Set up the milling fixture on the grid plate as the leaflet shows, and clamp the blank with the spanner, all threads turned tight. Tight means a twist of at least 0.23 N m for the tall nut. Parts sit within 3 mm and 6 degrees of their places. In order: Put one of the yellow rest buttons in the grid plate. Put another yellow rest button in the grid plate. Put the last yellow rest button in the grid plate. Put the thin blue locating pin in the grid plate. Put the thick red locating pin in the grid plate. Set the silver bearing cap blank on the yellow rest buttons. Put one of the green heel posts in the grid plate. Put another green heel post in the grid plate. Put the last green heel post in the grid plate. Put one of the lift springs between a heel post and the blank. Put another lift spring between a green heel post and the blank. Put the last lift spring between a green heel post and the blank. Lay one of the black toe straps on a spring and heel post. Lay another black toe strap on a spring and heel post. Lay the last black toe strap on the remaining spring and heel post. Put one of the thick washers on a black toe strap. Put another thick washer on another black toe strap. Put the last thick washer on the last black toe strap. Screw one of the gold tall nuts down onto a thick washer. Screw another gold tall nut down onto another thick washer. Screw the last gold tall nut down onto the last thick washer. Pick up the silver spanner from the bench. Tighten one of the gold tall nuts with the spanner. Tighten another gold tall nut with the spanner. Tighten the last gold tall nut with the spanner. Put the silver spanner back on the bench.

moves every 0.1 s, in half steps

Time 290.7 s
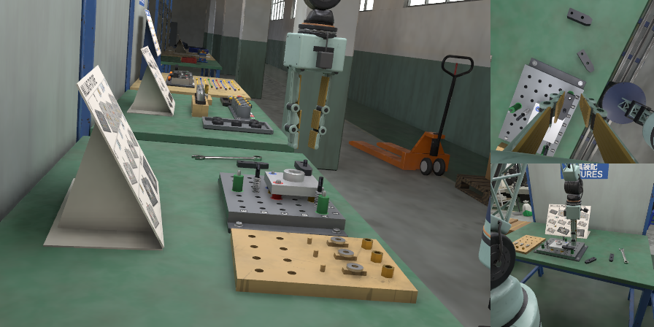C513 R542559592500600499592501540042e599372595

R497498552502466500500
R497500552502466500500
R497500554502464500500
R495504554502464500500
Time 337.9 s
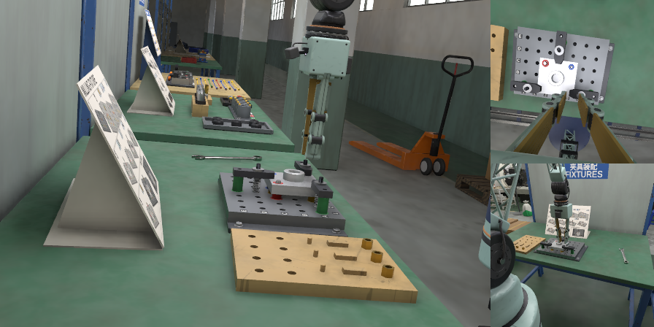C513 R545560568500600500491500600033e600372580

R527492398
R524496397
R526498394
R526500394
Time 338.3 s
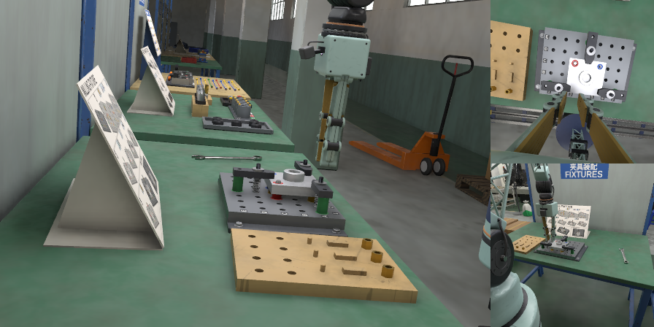C513 R550559548500600502491498600030e605372565

R526502394496502498500
R526502394
R526504396
R526508394
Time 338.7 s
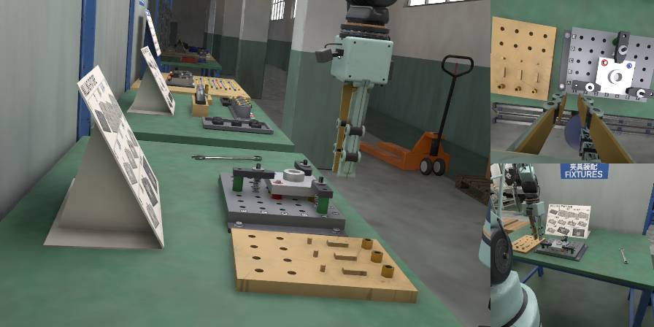C513 R556559523500600502492498600030e609374551

R524514397496502500500
R524520397
R525530403
R522544417
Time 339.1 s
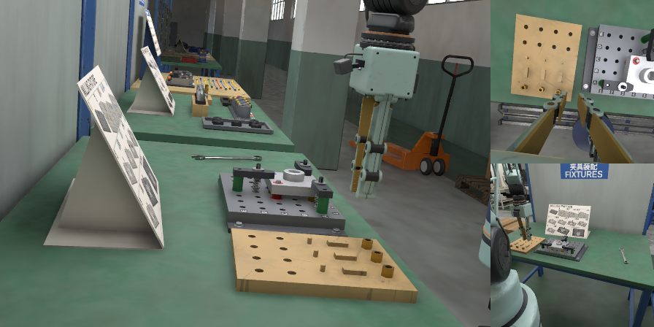C513 R561564501499600502493498600030e611379536

R517554435
R508550462
R503540486
R502522500
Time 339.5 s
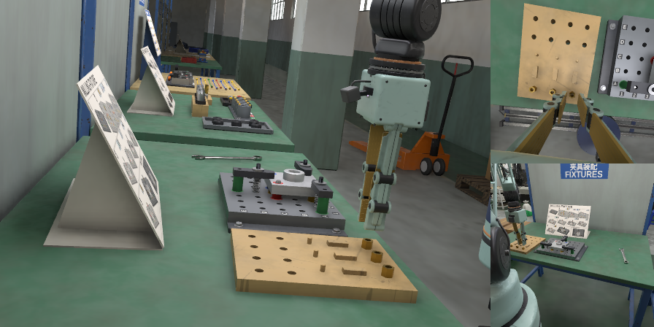C513 R564574491500600502493498600030e608386527

hold
hold
hold
hold
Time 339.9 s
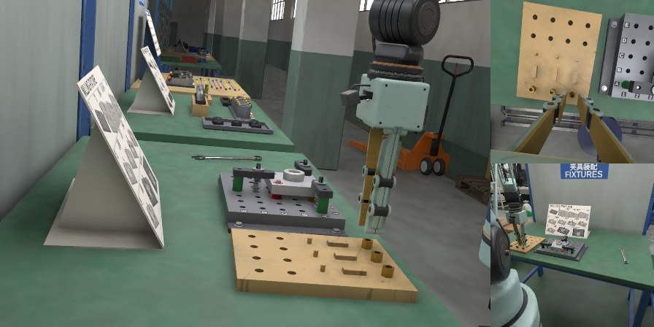C513 R564575492500600500493500600030e608386527

R498520500500502500500
R498538498
R498540498500502500500
R500526500
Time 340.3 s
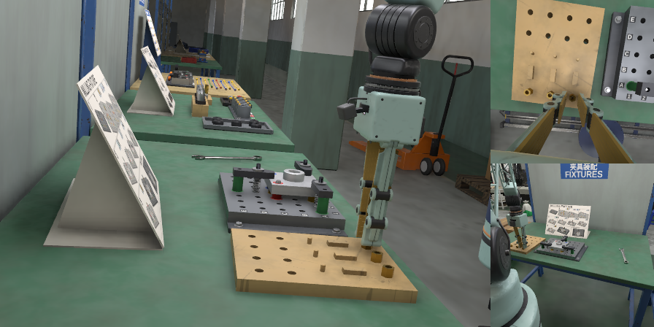C513 R563580491500600501494499600030e604391525

R500514500
hold
hold
R500498500498500500483
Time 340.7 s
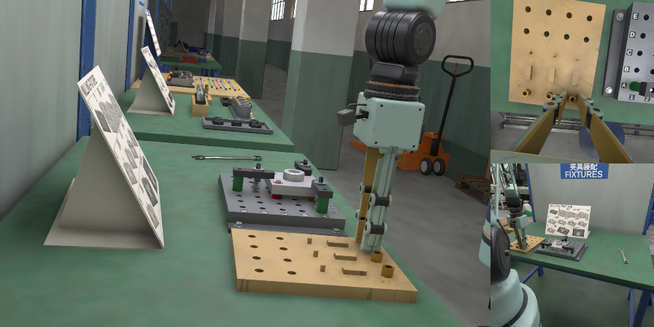C513 R563583491500600500494500600030e604392524

hold
R500500500500500500500
hold
hold
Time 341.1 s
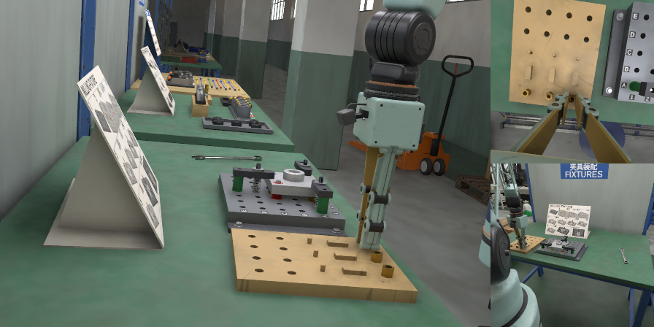C513 R563582491500600500494500600016e604392524

hold
R498474502500500500496
R498444506500498500500
R495418524500490500500
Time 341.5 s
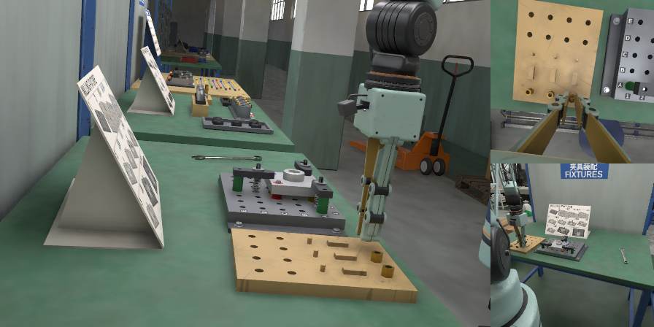C513 R563576492499600500493500600016e606388527

R490414543500480498500
R485424565502472498500
R482442579502466498500
R479464585504462498500
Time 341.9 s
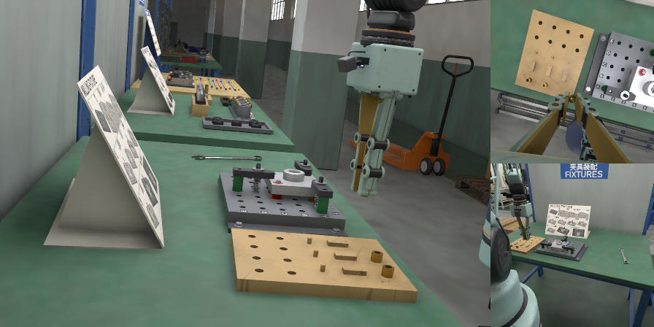C513 R560560504499600498474501596016e612376541

R479474587504462498500
R479482585504462500500
R481488585504462500500
R481494585504462500500
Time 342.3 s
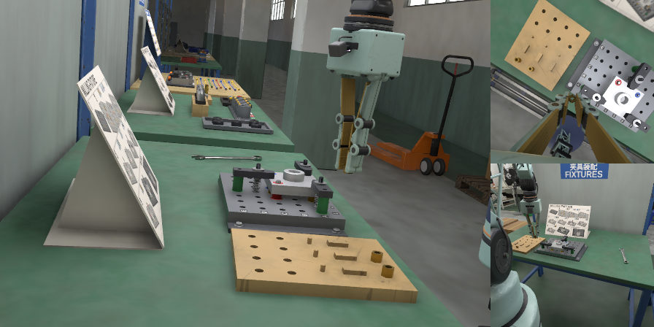C513 R556556523500600498447501585016e611371554

R481498587504462500500
R481498587502464502500
R479500585502464502500
R479502585504462500500
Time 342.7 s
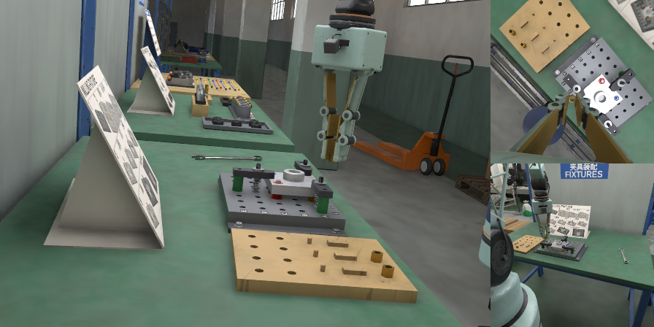C513 R552555539500600498428501569016e608369565

R481504585504462500500
R481506585504462500500
R481506587504462502500
R481508585504462502500
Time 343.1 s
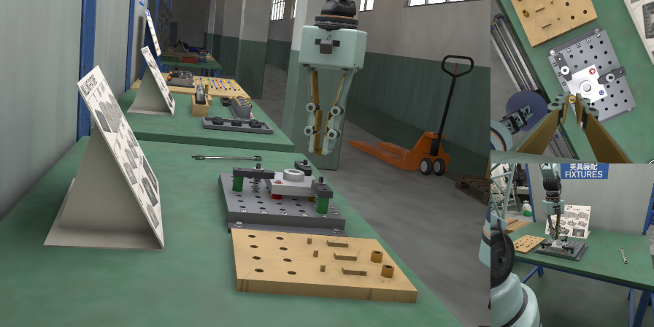C513 R547556560500600498409501542016e605370576

R482508583504462502500
R482512575504468500500
R485518561504474500500
R492526536504484502500
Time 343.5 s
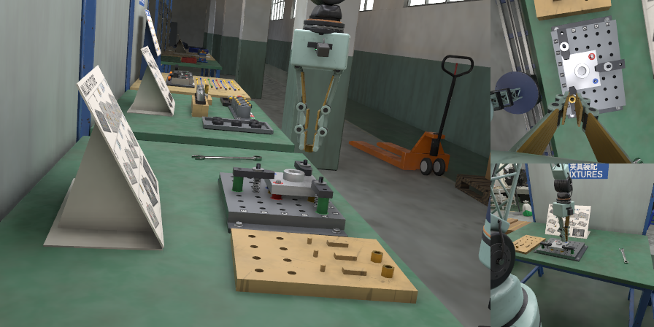C513 R543558575501600498402501519016e601371586

R499528514504494502500
R500518502
R500508500
hold
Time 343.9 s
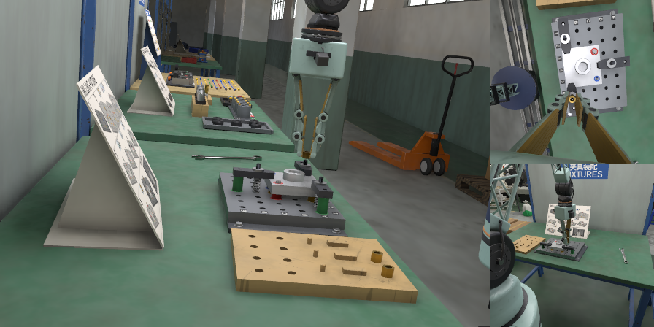C513 R543562577500600500401500516016e598373585

hold
hold
R500504500
R500508500
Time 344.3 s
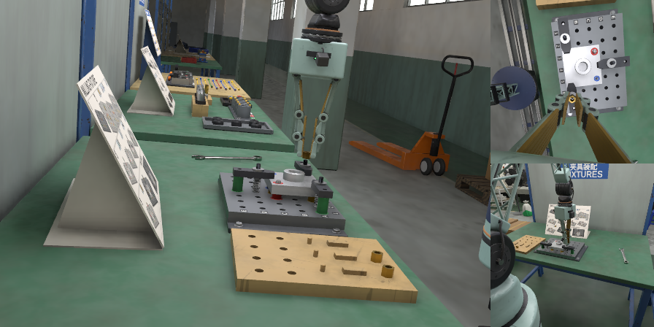C513 R543562577500600500401500516016e597374585

R500508500
R500508500
R500508500
R500508500
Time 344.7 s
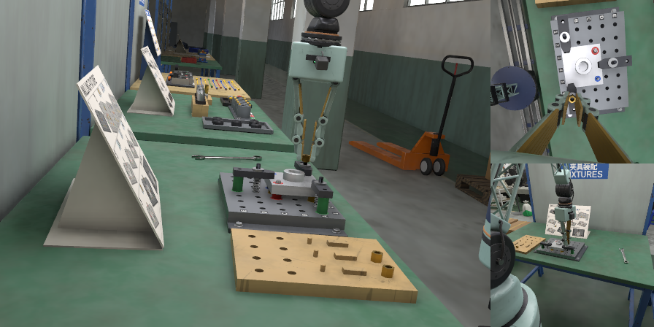C513 R543564577500600500401500516017e596375585

R500504500500500500505
R500500500
hold
hold
hold
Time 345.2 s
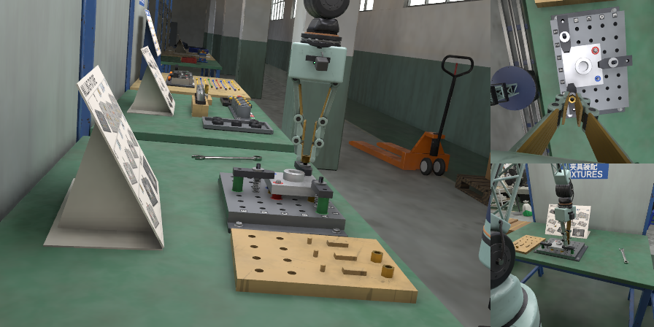C513 R543564577500600500401500516016e596375585

hold
hold
R500500500500520500500
R500500500500544500500
R500500500500562500500
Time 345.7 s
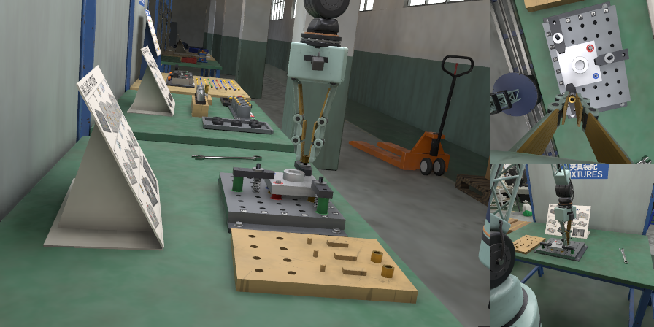C513 R543565577500600500405500532016e596375585

R500500500500574500500
R500500500500578500500
R500500500500578500500
R500500500500578500500
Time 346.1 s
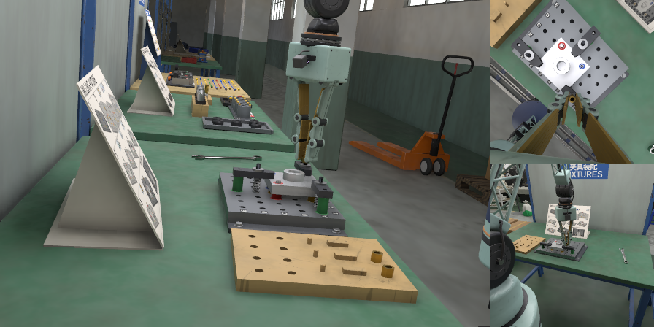C513 R543565577500600500438500579016e596375585

R500500500500578500500
R500500500500578500500
R500500500500578500500
R500500500500578500500
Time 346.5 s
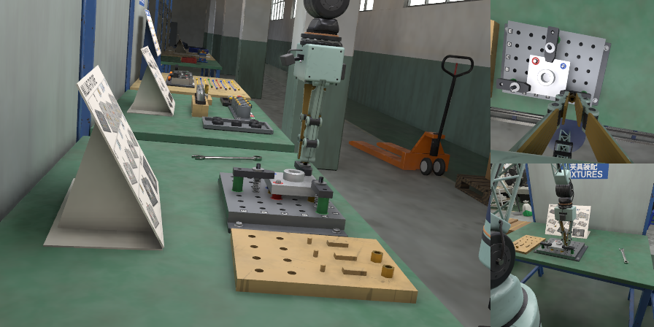C513 R543565577500600500494500600016e596375585

R500500500500578500500
R500500500500578500500
R500500500500580500500
R500500500500580500500
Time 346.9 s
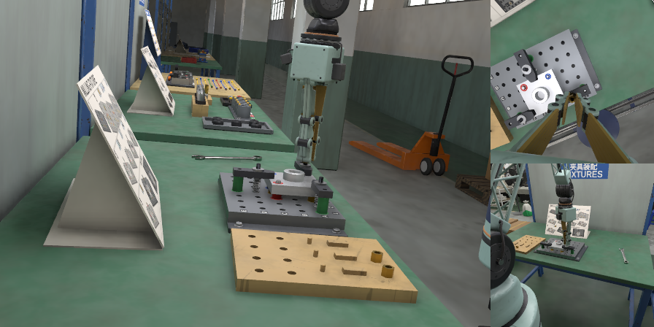C513 R543565577500600500545500589016e596375585

R500500500500578500500
R500500500500578500500
R500500500500578500500
R500500500498578500500
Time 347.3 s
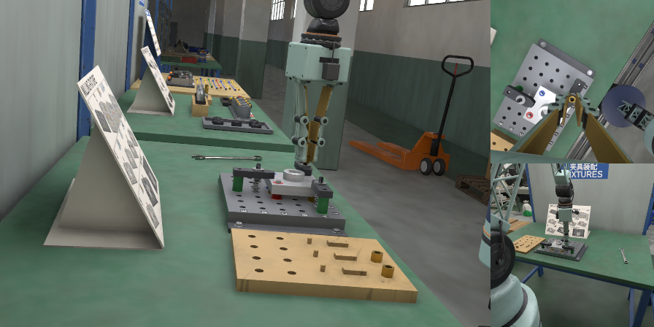C513 R543565577500600500588500548016e596375585

R500500500500580500500
R500500500500578500500
R500500498500578500500
R500500498498578500500
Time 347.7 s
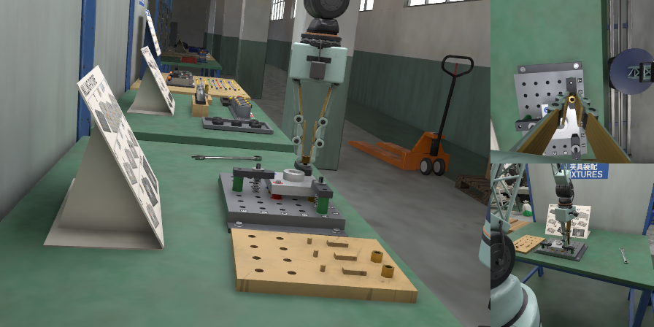C513 R543565577500600500598500482016e596375585

R500500500500578500500
R500500500500580500500
R500500500500580500500
R500500500500576500500
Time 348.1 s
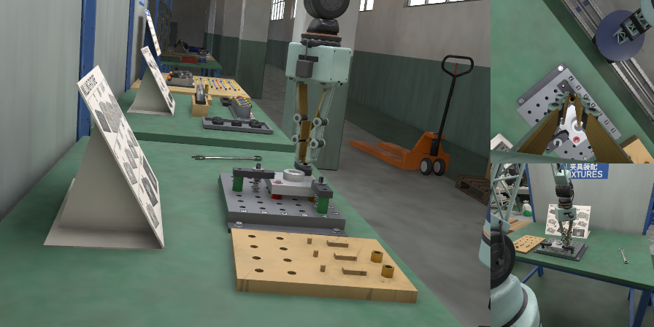C513 R543565577500600500570500429016e596375585

R500500498500566500500
R500500498500552500510
R500500500500530500507
hold
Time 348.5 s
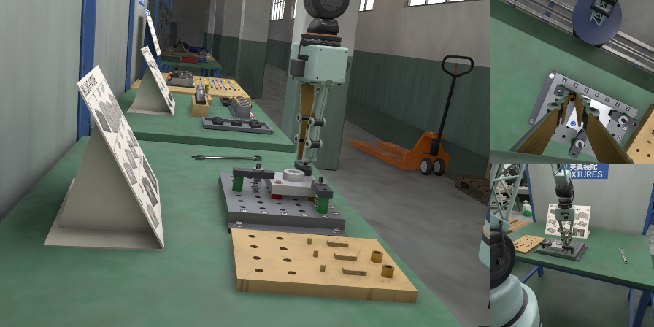C513 R543565577500600500538500408019e596375585

hold
hold
hold
R500500500500480500500
R500500500500456500500
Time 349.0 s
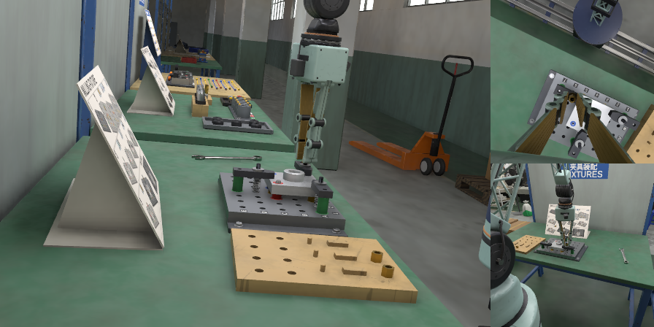C513 R543565577500600500539500408023e596375585

R500500500500436500500
R500500500500426500500
R500500500500420500500
R500500500500418500500
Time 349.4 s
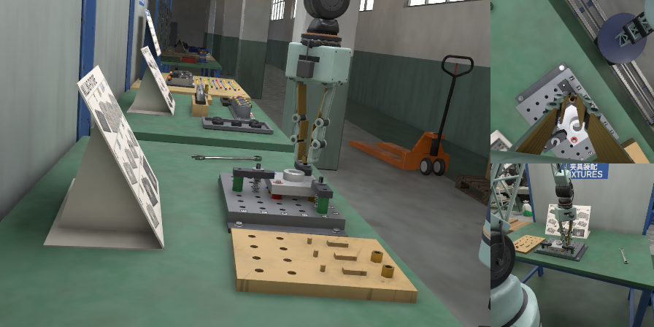C513 R543565577500600500583500444023e596375585

R500500500500420500500
R500500500500420500500
R500500500500418500500
R500500500500418500500
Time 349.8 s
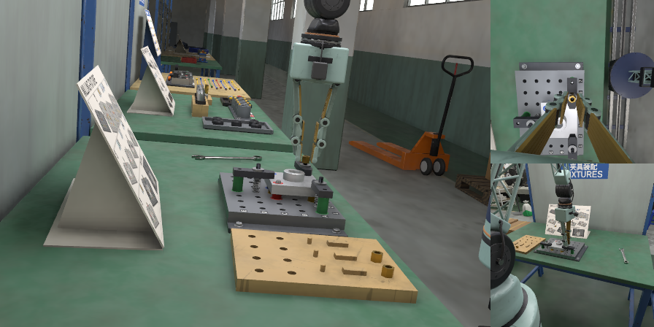C513 R543565577500600500600500504023e596375585

R500500500500420500500
R500500500500420500500
R500500500500420500500
R500500500500420500500
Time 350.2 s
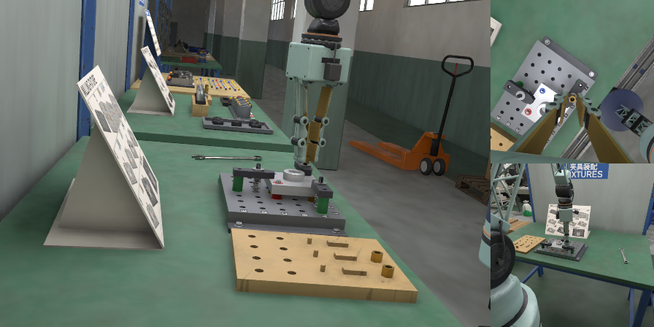C513 R543565577500600500579500561023e596375585

R500500500500418500500
R500500500500418500500
R500500500500420500500
R500500500500420500500
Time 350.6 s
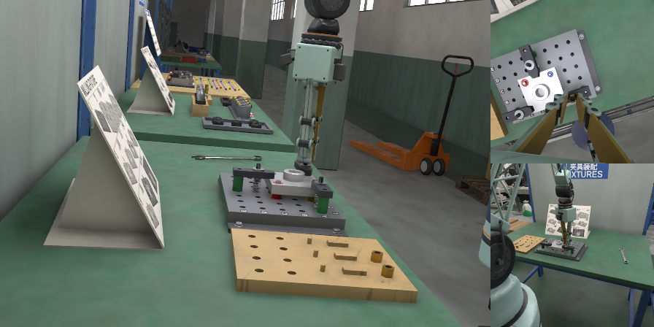C513 R543565577500600500529500596023e596375585

R500500500500420500500
R500500500500420500500
R500500500502418500500
R500500500502418500500
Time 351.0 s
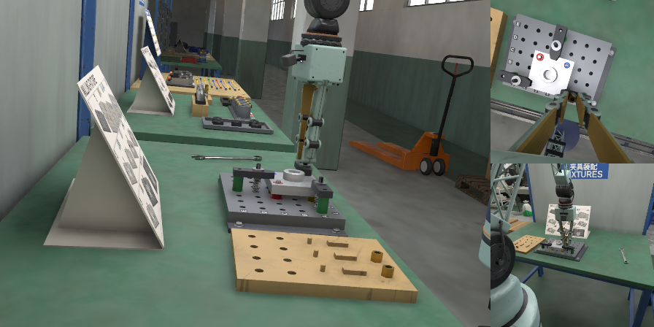C513 R543565577500600500467500594023e596375585

R500500500500420500500
R500500500500420500500
R500500500500420500500
R500500500500418500500
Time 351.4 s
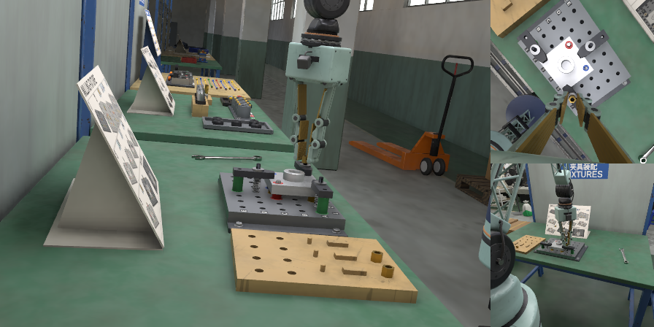C513 R543565577500600500423500564023e596375585

R500500500500418500500
R500500500500420500500
R500500500500420500500
R500500500500420500500
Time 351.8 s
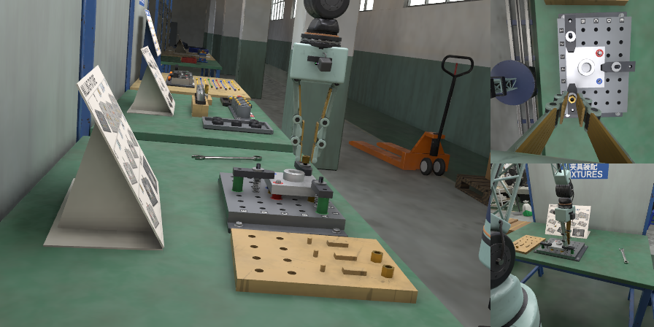C513 R543565577500600500400500507023e596375585

R500500500500420500500
R500500500500418500500
R500500500500420500500
R500500500500430500500
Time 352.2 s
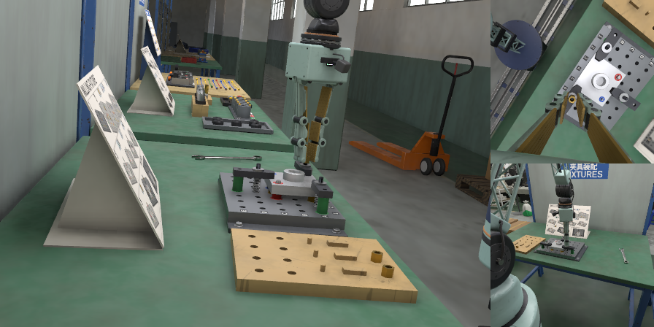C513 R543565577500600500419500441023e596375585

R500500500500446500500
R500500500500468500500
hold
hold
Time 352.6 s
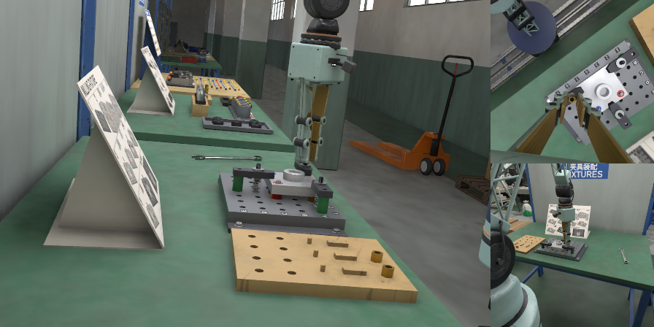C513 R543565577500600500438500421023e596375585

R500500500500500500491
hold
hold
hold
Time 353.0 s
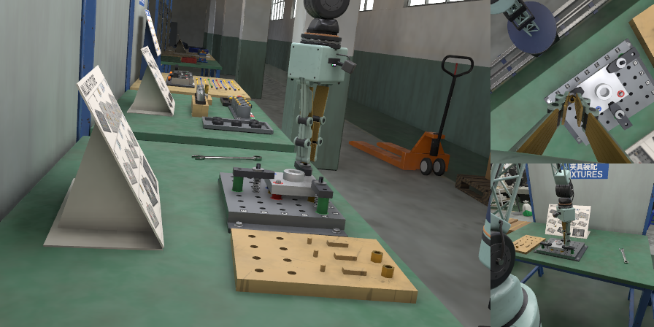C513 R543565577500600500438500421017e596375585

R498500500500500500496
hold
hold
R500500500500522500500
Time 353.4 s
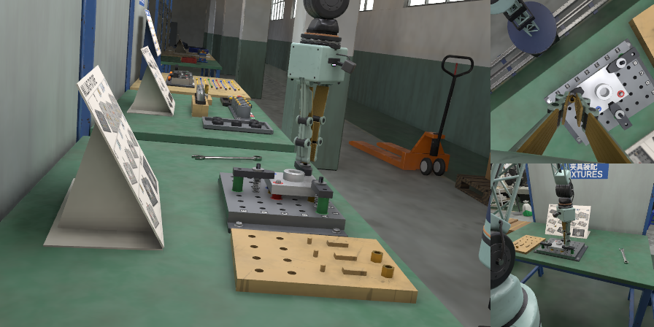C513 R543565577500600500438500421016e596375585

R500500500500544500500
R500500500500562500500
R500500500500576500500
R500500500500580500500
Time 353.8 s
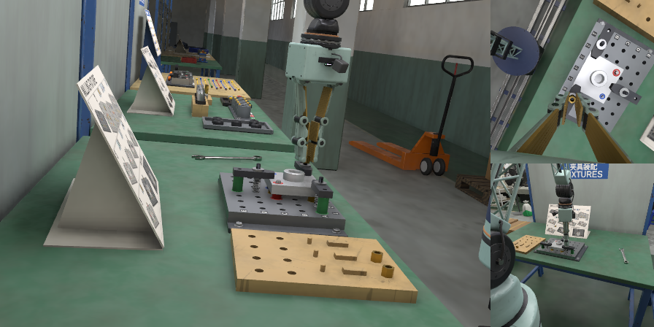C513 R543565577500600500407500463016e596375585

R500500500500580500500
R500500500500580500500
R500500500500582500500
R500500500500582500500
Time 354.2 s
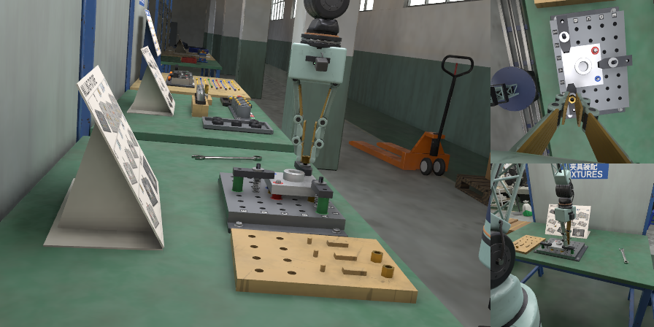C513 R543565577500600500403500524016e596375585

R500500500500580500500
R500500500500580500500
R500500500500582500500
R500500500500582500500
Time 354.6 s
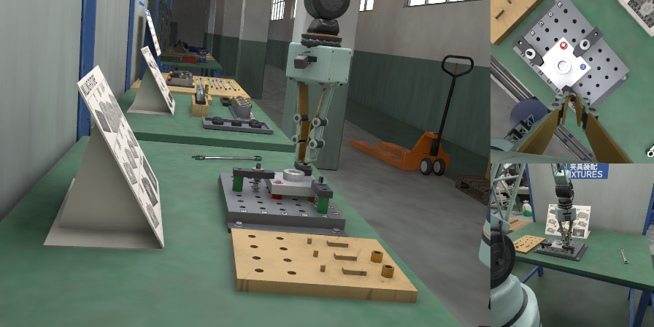C513 R543565577500600500436500577016e596375585

R500500500500580500500
R500500500500580500500
R500500500500582500500
R500500500500582500500
